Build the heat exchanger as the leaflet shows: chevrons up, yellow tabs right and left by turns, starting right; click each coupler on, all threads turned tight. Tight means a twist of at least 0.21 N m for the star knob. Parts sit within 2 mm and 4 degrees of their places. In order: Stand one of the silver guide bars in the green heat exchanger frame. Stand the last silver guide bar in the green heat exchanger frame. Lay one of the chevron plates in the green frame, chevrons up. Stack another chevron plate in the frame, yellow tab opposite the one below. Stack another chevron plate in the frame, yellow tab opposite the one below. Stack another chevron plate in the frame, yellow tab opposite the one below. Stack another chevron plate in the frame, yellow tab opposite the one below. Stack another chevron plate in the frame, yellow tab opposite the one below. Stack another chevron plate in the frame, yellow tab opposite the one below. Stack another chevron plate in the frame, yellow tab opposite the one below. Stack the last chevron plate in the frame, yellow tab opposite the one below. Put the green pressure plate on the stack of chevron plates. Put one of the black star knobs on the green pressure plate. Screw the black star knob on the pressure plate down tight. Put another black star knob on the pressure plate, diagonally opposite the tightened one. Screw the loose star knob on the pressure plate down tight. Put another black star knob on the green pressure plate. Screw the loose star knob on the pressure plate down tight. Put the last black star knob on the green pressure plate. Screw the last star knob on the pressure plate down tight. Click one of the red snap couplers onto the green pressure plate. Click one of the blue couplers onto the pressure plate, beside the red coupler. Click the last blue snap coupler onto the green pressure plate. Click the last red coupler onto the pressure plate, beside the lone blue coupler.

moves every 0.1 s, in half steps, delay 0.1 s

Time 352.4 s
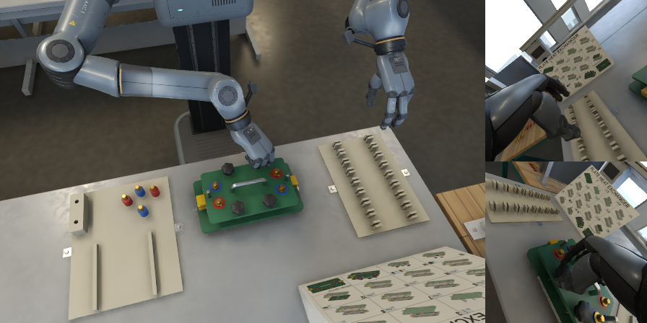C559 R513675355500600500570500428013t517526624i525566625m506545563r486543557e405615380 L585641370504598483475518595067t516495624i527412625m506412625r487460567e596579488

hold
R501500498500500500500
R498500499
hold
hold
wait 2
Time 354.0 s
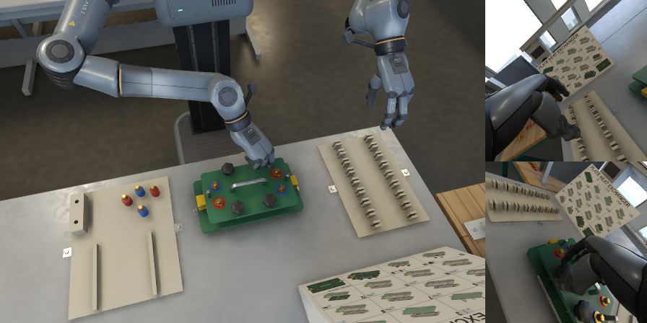C559 R513675355500600501570500428019t517522624i526570625m506545563r486543557e405615380 L585642370504598483475518595067t516495624i527412625m506412625r487460567e596579488

Rm500499508r500499505
Rt500499500m500500506r500499506
Rm500500505
Rm500500503r500499504
hold
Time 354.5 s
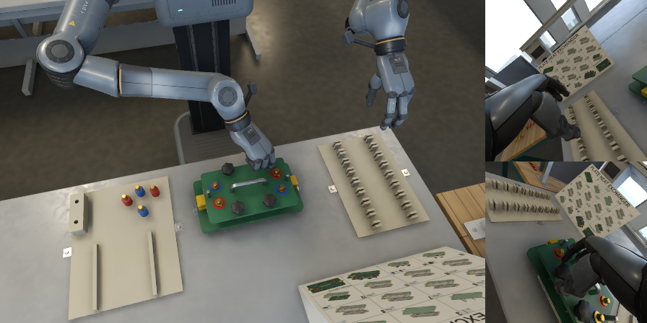C559 R513675355500600501570500428026t517517624i526576625m506543573r487540565e405615380 L585641370504598483475518595067t516495624i527412625m506412625r487460567e596579488

R500498500r500500501
R491498506
R478498513499498502500
R462500507
R452500494i500498500
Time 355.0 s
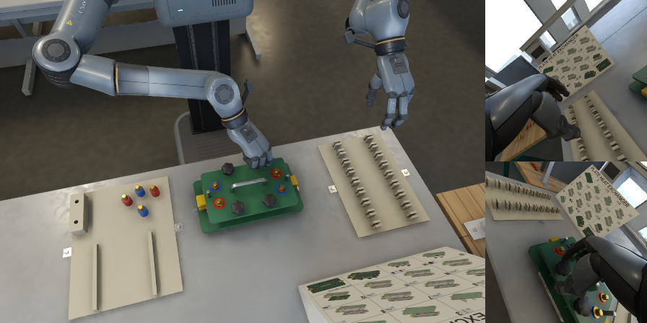C559 R510675357500600500570500429028t517517624i527580625m506543575r487540567e403615380 L585642370504598483475518595067t516495624i527412625m506412625r487460567e596579488

R449502492
R455504507i499487499
R476502525i499487499
R499500534i499490499
R523500537
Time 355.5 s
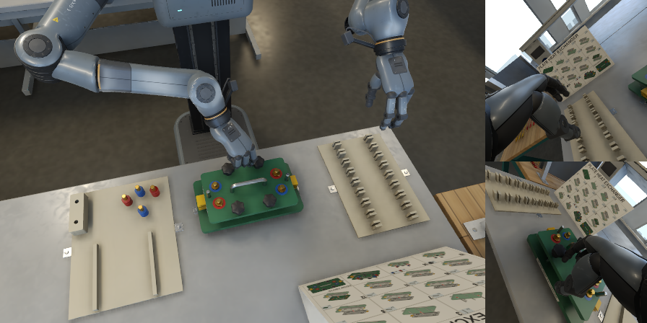C559 R500675358499600500570500428025t517517624i526574625m506543575r487540567e394614383 L584641370504598483475518595067t516495624i527412625m506412625r487460567e596579488

R540500537e533506489
R550500527i500503501
R552502511i501507501
R539504494i501508501 L503502500
R522500481i501506501
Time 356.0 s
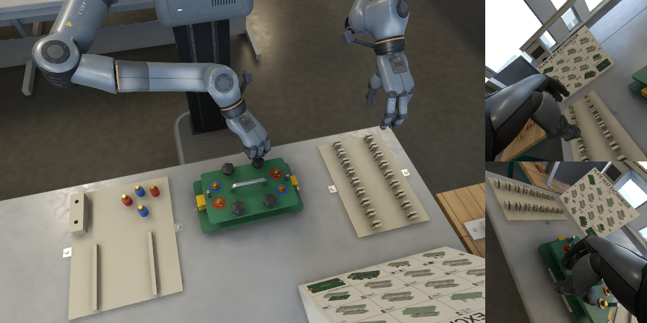C559 R511675364499600500570501429024t517517624i526571625m506543575r487540567e402616381 L585642370504598483475518595067t516495624i527412625m506412625r487460567e596579488

R497498470 L497498500
R478500466i500501500
R463500470
R449502472
R445502484i499491499 L497500498
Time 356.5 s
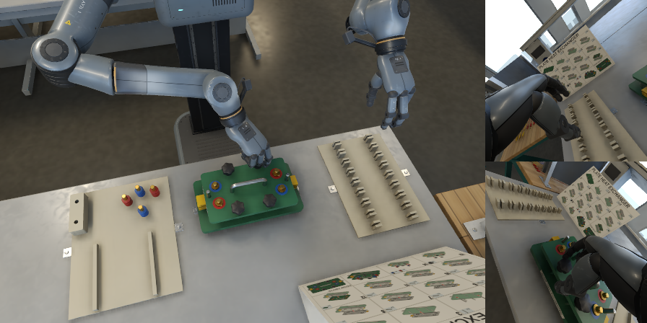C559 R509675357500600500571500429031t517517624i527585625m506543575r487540567e402615381 L586642370504598483475518595067t516495624i527412625m506412625r487460567e596579489

R452502504i499487499
R474502525i499487499e477496508
R498500536i499491499e497498500
R525498536 L503500502
R541500533i500502501
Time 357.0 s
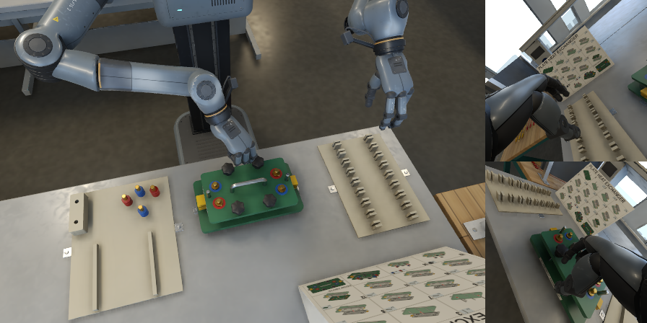C559 R501675360499600500570500428023t517517624i526570624m506543575r487540567e394614383 L584641370504598483475518595067t516495624i527412625m506412625r487460567e596579488

R548502526i501507502 L503500500
R549504511i501511502
R539502494i501510501
R523500480
R498500469i500501500
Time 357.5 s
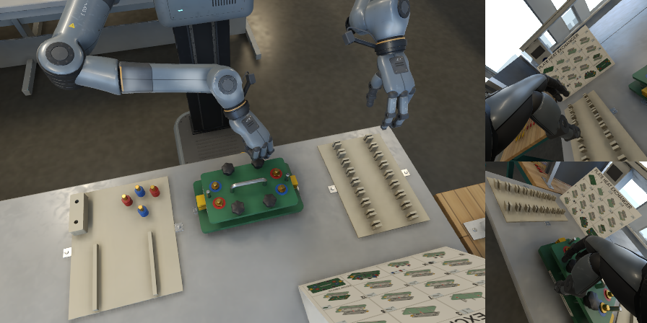C559 R512675363499600500570501429027t517517624i526577625m506543575r487540567e404617381 L585642370504598483475518595067t516495624i527412625m506412625r487460567e596579488

R478500466i500498500 L496498499
R463500470e466484505
R449500472
R447500488i499490499
R454502508i499487499 L494498501
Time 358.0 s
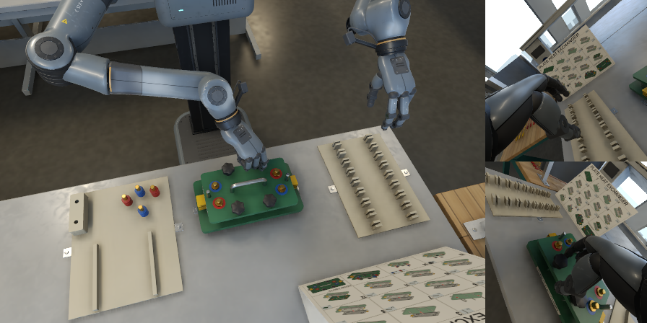C559 R505675355499600500570500429031t517517624i527585626m506543575r487540567e399614381 L586642370504598483475517595067t516495624i527412625m506412625r487460567e596579488

R475500524i499486499
R499500534i499490499 L500498503
R524500538
R539500534i500501500
R548502526i501506501 L502502501
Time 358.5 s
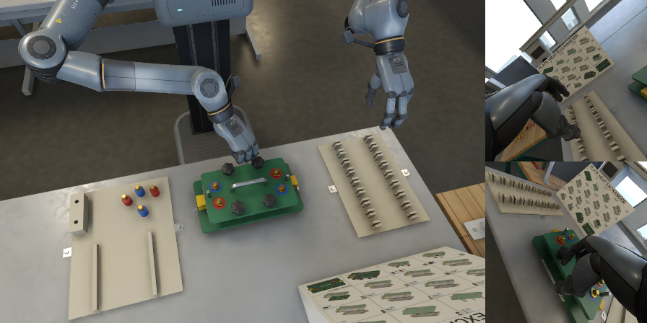C559 R503675362499600500570500428021t517517624i525566624m506543575r487540567e395615383 L585641370504598483476518595067t516495624i527412625m506412625r487460567e596579488

R549502511i501509501
R539502494i501510501e538498489
R523500480 L501500498
R497500470i500502501
R476500465
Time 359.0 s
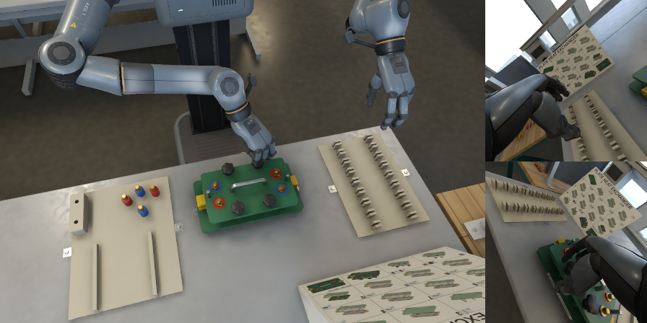C559 R513675362499600500570501429026t517517624i526576625m506543575r487540567e405616380 L585642370504598483475518595067t516495624i527412625m506412625r487460567e596579488

R461500469i500499500
R449502472
R448502489i499490499
R455500507i499486499 L494498498
R475500524i499486499
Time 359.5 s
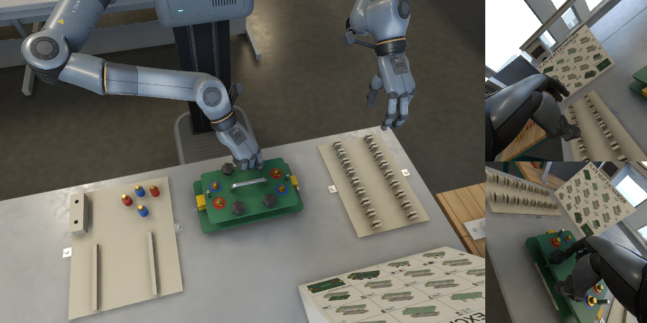C559 R503676355499600500570500429029t517517624i527582625m506543575r487540567e397614382 L585642369504598483475517595067t516495624i527412625m506412625r487460567e596579488

R499500534i499490499 L502498504
R524500538
R539502534i500501500e533508489
R548502526i501506501
R549502511i501509501
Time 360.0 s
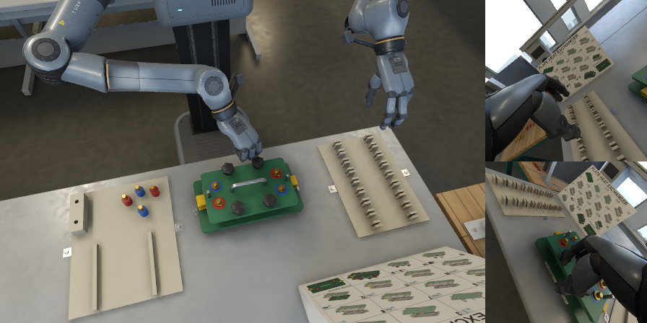C559 R506675364500600500570500429021t517517624i525566623m506543575r487540567e397616383 L585641370504598483475518595067t516495624i527412625m506412625r487460567e596579488

R539502494i501509501
R523500480i501506501
R497498470i500502501
R478500466
R463500470i500499500
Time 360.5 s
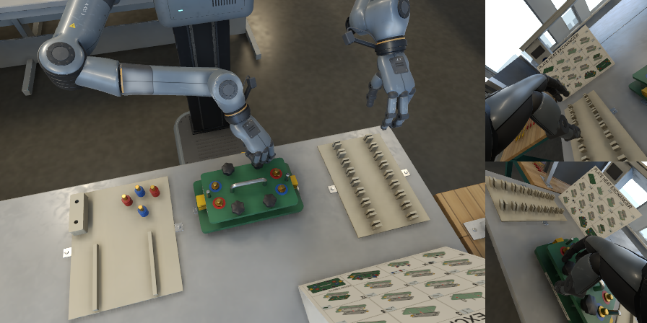C559 R512676360499600500571501429027t517517624i526577625m506543575r487540567e404617381 L585642370504598483475518595067t516495624i527412625m506412625r487460567e596579488

R449502472
R447502488i499491499
R452502507i499487499e462488511 L493498500
R472500524i499486499
R499500534i499490499 L500498503
